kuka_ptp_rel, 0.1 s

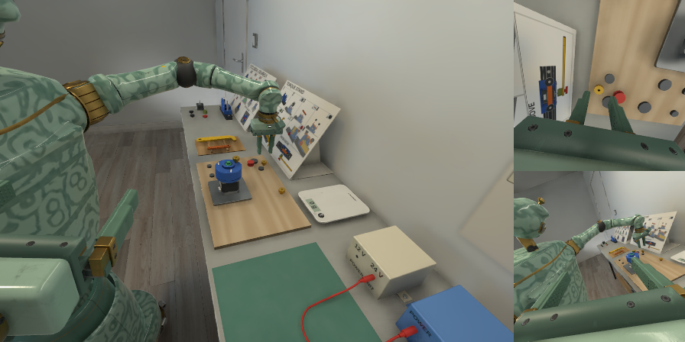R joints 60 60 -24 118 -52 77 -65, 394 -153 1156, -20 98 -8, 97 19 -13, 110. L joints 120 54 -122 66 -101 94 -91, 581 468 900, 0 -1 -100, -94 -34 1, 34. Torso joints 235. Camera 599 -321 1322, -5 83 -55, 100 9 5

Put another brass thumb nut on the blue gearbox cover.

R: PTP_REL {A1 -0.06, A2 0.06, A3 0.06, A4 0.04, A5 0.05, A6 0.00, A7 -0.03}
L: PTP_REL {A1 -1.33, A2 0.04, A3 0.32, A4 0.03, A5 0.20, A6 -1.38, A7 0.67}
